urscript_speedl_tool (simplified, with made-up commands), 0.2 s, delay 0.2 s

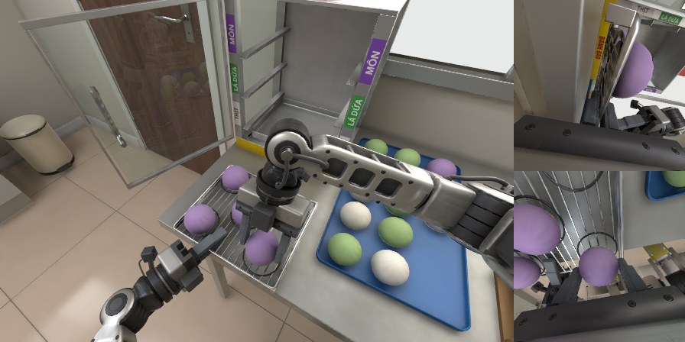R 9 410 191, -17 94 -29, 87 1 -49, 62. L -78 461 239, 72 -1 69, 0 -100 -1, 5. Base. Head 0 47. Camera 490, 0 73 68, 100 0 0

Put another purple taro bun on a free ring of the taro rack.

right: speedl(in_tool([0.027, 0.000, 0.071, 0.00, 0.00, 0.00]), a=5)
right: rq_move(113)
left: speedl(in_tool([0.000, 0.000, 0.000, 0.00, 0.00, 0.00]), a=5)
left: rq_move(255)
set_base([0.000, 0.000, 0.00])
set_head([0.00, 0.00])
